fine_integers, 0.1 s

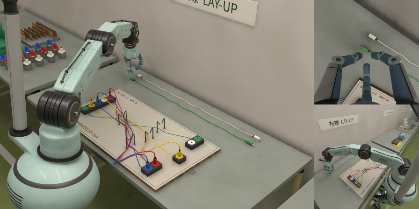R 635 389 67, 18 16 -97, 2 -99 -15, 26, tips 0 -21 146, 19 10 146, -19 11 146. Base. Camera -599 -1131 1044, 58 62 -52, 73 -68 -1
63494,38869,6672,-29734,-61,-2648,2630,0,-2058,14627,1854,1029,14647,-1871,1092,14644,0,0,0

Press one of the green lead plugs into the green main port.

63431,38862,6709,-29735,-64,-2657,2644,0,-2126,14637,1835,1056,14619,-1908,1127,14642,0,0,0
